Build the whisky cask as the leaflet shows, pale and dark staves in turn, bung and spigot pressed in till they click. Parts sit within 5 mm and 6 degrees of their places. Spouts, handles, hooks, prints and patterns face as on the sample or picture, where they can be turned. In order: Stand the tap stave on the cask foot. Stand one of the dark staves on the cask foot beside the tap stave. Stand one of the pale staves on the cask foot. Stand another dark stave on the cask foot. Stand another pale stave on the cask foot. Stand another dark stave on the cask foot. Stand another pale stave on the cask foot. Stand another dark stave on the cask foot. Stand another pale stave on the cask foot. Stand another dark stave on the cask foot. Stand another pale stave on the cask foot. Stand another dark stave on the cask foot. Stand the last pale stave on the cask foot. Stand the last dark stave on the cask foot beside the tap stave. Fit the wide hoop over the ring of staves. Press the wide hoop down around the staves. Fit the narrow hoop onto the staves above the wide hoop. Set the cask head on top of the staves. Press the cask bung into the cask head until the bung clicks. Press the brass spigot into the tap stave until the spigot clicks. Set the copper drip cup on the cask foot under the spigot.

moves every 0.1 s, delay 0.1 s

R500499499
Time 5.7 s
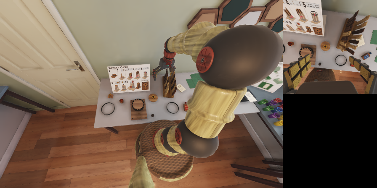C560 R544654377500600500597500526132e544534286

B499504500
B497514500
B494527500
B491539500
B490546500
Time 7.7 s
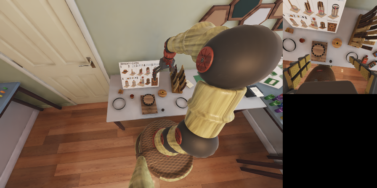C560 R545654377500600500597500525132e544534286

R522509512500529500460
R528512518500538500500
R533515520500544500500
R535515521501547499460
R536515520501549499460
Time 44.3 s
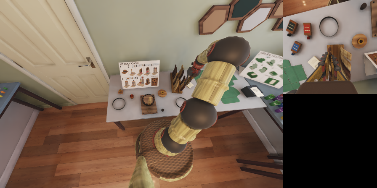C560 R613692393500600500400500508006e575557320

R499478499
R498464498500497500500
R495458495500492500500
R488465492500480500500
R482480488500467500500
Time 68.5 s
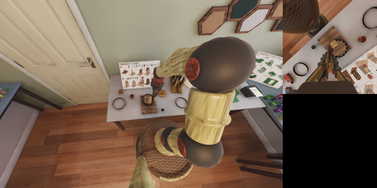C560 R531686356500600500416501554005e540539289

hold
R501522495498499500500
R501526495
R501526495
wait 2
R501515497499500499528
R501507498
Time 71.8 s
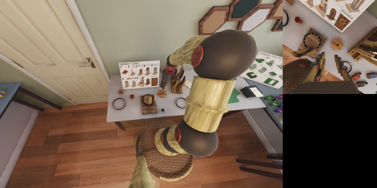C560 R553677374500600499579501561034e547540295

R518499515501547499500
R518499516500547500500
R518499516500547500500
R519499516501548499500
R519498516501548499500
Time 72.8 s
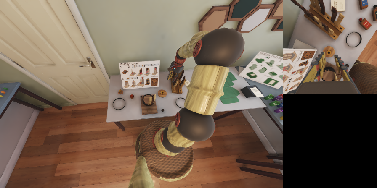C560 R572678392500600499550499413034e555546309

R517498515501547499500
R518498516501548500500
R518498516501548500500
R518499516500547499500
R517499515500547499500
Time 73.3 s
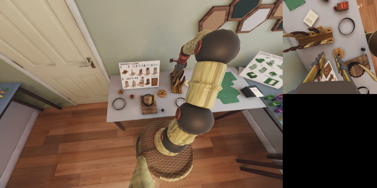C560 R582677401500600499467499406034e559550316

R517500516501547499500
R517502515501547499500
R516508514501543500500
R514511513501539500500
R512512510501533499500
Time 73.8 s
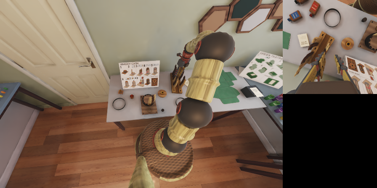C560 R591680409499600499409499459034e564556323

R510511509501528499500
R508511507501524499500
R507509506501521500500
R505506503500514500500
R503502501500508500500
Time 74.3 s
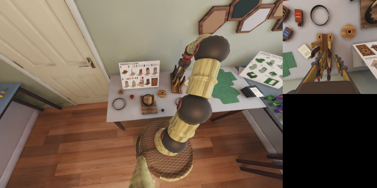C560 R596687414500600500400500504034e567561329

R500499500
hold
hold
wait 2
R498498498
hold
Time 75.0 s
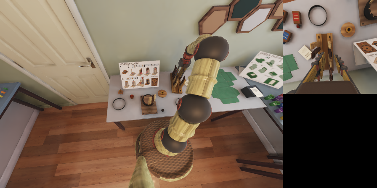C560 R596687414500600500400500508034e568562330

hold
hold
R499506499500500499466
R499513499
R498514498
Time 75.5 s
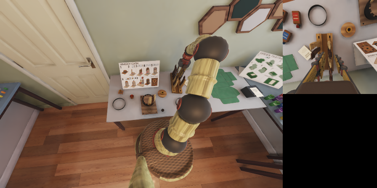C560 R596689415500600499400500508034e568563330

R499508499501500500500
hold
R500499498
hold
hold
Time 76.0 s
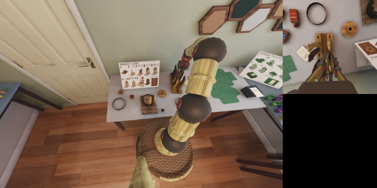C560 R596693414500600500400500508006e568564332

R499498499
hold
hold
R499489499
R498479499
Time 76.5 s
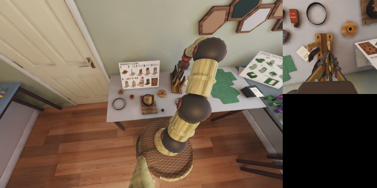C560 R596693414500600500400500508006e568565331

R495469499
R489467499
R479469500500498500500
R471475500500494500500
R473485495499483500500
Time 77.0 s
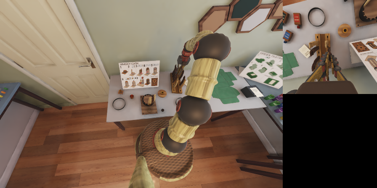C560 R589679415501600500400501506005e564558327

R480492491499470500500
R486497487500460501500
R488498485500456501500
R488498483500454500500
R487498484499453500500
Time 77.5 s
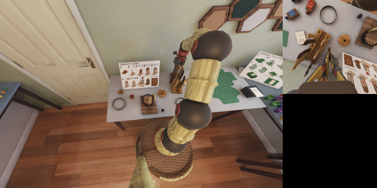C560 R581676410500600500415501447005e559554322

R487499484499453500500
R487499485499453500500
R488499485499453500500
R488498485499453500500
R488499484499453501500
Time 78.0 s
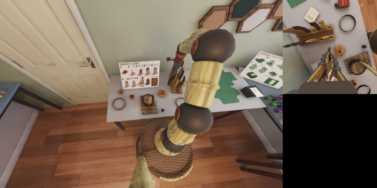C560 R575677402501600500483500401005e556550317

R488498484500453501500
R488499484500453500500
R488498484500453500500
R487498485499453500500
R488499485499453500500
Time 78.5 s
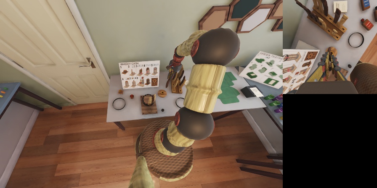C560 R569677395500600500563500422005e554547311

R488499485499453500500
R488499484500453500500
R488498484500453500500
R488498484499453500500
R488499485499453500500
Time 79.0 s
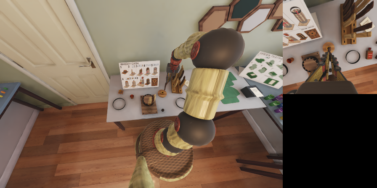C560 R563677387501600500600499496005e551544305

R488499485499453501500
R488499484500454501500
R488498485500454500500
R488499484500453500500
R488499485499453500500
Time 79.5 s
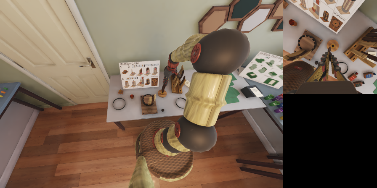C560 R557677380501600500570499571005e548542300

R488499484499453500500
R489499485500453500500
R489499485500453501500
R489499485500453501500
R488499485499453500500
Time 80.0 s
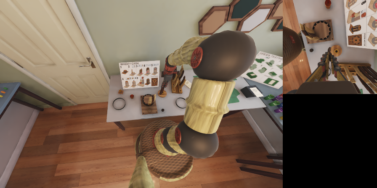C560 R551677373500600500493500600005e546540294

R488499485499453500500
R488498485500453500500
R489499484500453501500
R489499484500454500500
R490499486500457500500
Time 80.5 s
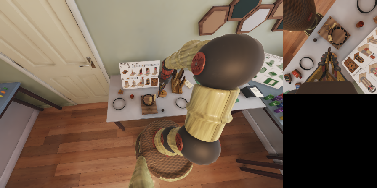C560 R545678365500600500420500561005e545538288

R492499489499465500500
R494499492499474501500
R497499494499484501500
R499499496500491500500
hold
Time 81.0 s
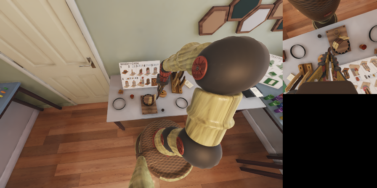C560 R541678361500600500401500516005e544538285

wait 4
R501498499
R502498499
hold
hold
R501499499500499500500
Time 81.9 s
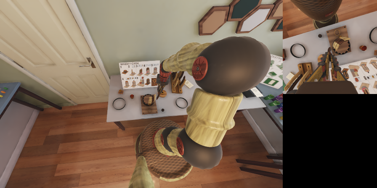C560 R541678361500600500401500514005e544538285

hold
hold
hold
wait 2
R493499498
R485500497501500500500
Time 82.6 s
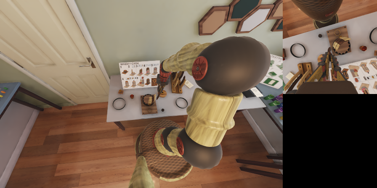C560 R541678361500600500401501513005e544538285

R481502496
R483503496
R490504498500500500500
R498505499
R501505500
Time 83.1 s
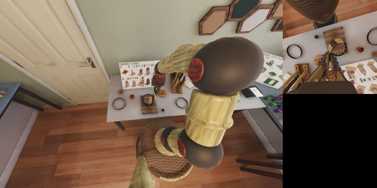C560 R534680360501600500401501513005e542538285

R502504499
R501502499
hold
hold
R500508498
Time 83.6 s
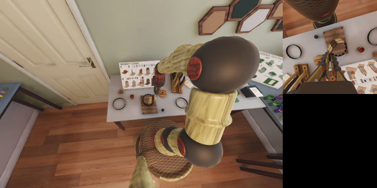C560 R534681360501600500401501513005e541538287

R500514497
R500520495
R500525493
R500527492497501501500
R500527492
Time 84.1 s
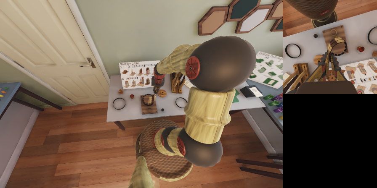C560 R533682362501600502401501513006e541539289

R501528491
hold
hold
R501527490498500500500
R501527488
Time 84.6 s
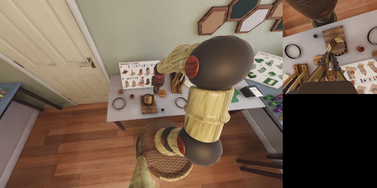C560 R533683362501600501401501513005e541539290

hold
hold
hold
R500522492497500501500
hold
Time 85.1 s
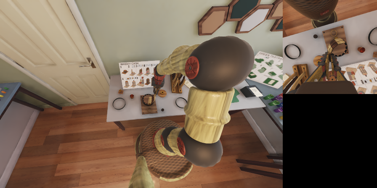C560 R533684361501600502401501513005e540539289

hold
R499521492497500500500
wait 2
R500524492
R501527492
R501528492
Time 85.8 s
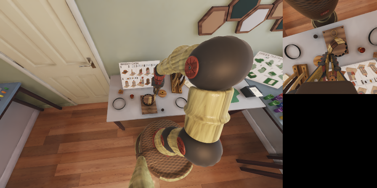C560 R533684361501600502401501513005e540540290

R501528492497499500500
hold
hold
R500521492
hold
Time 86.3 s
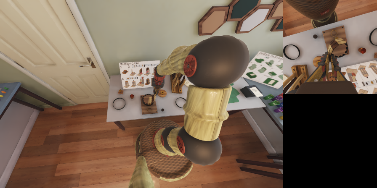C560 R533687361501600501401501512005e541540291

hold
hold
R500519492498500500500
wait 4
R500512495498501500528
R500506497499501500500
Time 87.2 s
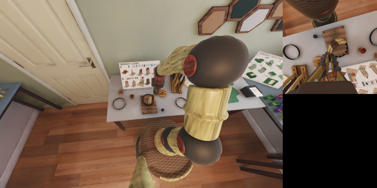C560 R533687361501600501401501512005e541540291

R500502498
R500499499
R500499499500501500500
hold
hold
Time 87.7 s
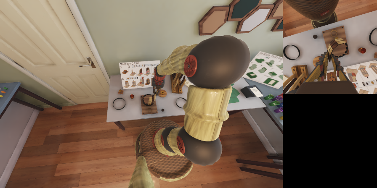C560 R534686360501600500401501513020e541540290

hold
hold
hold
R501489500
R501480500500501500500
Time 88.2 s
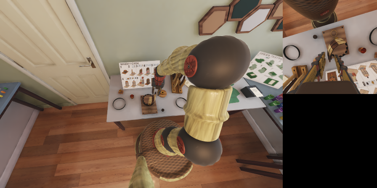C560 R534687360501600501401501514034e541540290

R503475501500506501500
R506480501500513501500
R510487506500525501500
R513495509500536501500
R516499511499543500500
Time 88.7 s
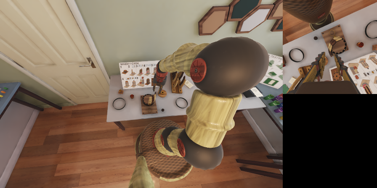C560 R536677361500600501405500532034e542537285

R517500511499547500500
R518499511500549500500
R518499510501549500500
R517499510500548499500
R517499512500549499500
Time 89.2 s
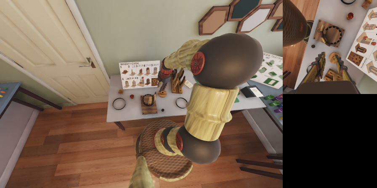C560 R544677367499600500461500592034e544539289

R517499512500549500500
R517499511500549500500
R517499511500548500500
R517499511501549499500
R517499511501549499500
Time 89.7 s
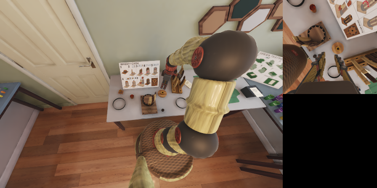C560 R553677374499600500545501589034e547540295

R517498511500549500500
R517498511500549500500
R517499511500549500500
R517499511500548499500
R517499510500548500500
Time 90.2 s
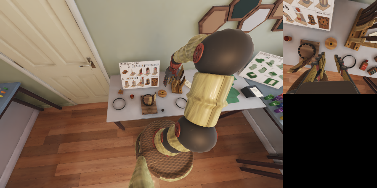C560 R561677380499600500598501521034e550542300

R517498511500549500500
R516499511500549500500
R516499512501549499500
R516499510500549499500
R516498511500549500500
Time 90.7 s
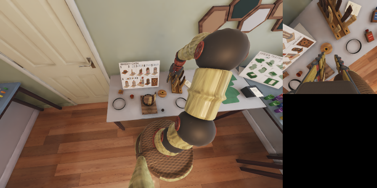C560 R570678386499600500579500438034e554544305

R517498511500549500500
R517498511501549499500
R516499510501548499500
R515499510500548500500
R516498511500549500500
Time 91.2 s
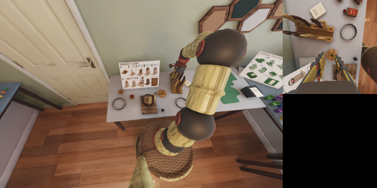C560 R579678392500600500503500400034e557547310

R516499511500549500500
R516500511501549499500
R515504510501547499500
R514507509500543499500
R511510507500537500500
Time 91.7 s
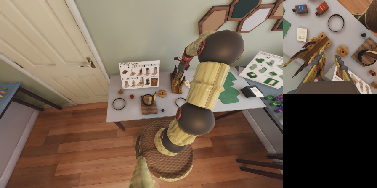C560 R587678399500600500425500434034e562551316

R510509506501531500500
R508509505501527500500
R508508505500526499500
R507508505500524499500
R507507505501521500500
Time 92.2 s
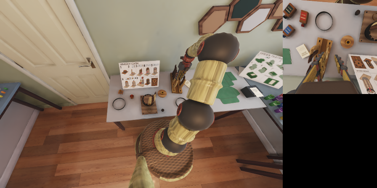C560 R593684403499600500401499485034e565555321

R504505502501515500500
R502502500500509500500
R500499499500504499500
hold
hold
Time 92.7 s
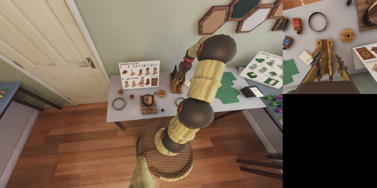C560 R595687404500600500400500509034e567557323

hold
hold
hold
R499498498
R498498498
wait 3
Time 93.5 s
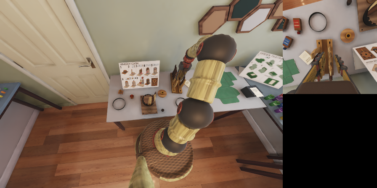C560 R595687404500600500400500509034e566557323

R500506499500500501466
R500514498
R499515498
R499509499
hold
hold
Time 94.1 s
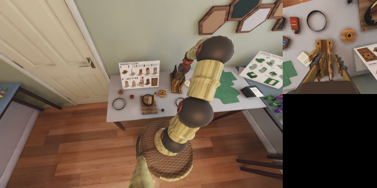C560 R595693404499600500400499509033e567560325

hold
hold
hold
hold
hold
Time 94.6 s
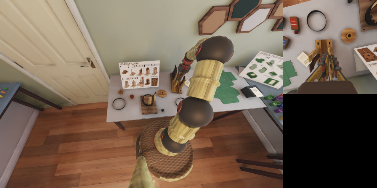C560 R595693404499600500400499509006e568560326

hold
hold
R500489499
R499479499
R497466498500499500500
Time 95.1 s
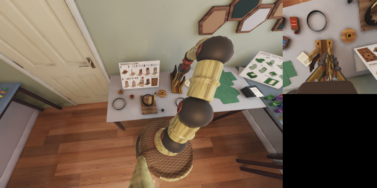C560 R595692404499600500400499509006e567559325

R493461494500498500500
R483466488500496500500
R472478481500494500500
R461490476500492500500
R454496472500491500500
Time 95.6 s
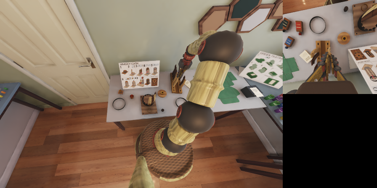C560 R588677400499600500400499503005e562551316

R449500468499490500500
R448499467500490500500
R448500466500490501500
R448499467499490501500
R449500468499489501500
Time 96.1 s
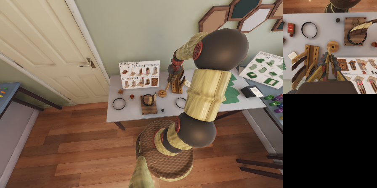C560 R564677385501600501401501486005e551543302

R452500470499490501500
R461500475500492501500
R471499481500494501500
R483499488499496501500
R491499494
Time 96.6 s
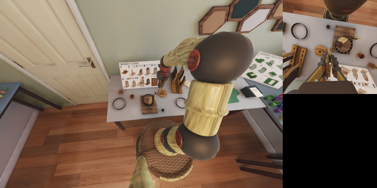C560 R542677371501600501404501471005e544539292

R497499498
R500499499500500501500
R501498499
hold
hold
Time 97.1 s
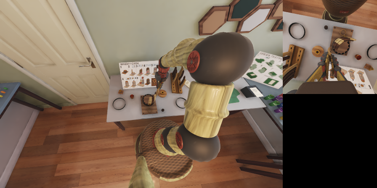C560 R539677370499600500405499469005e543539291

hold
R501499500
hold
hold
hold
hold
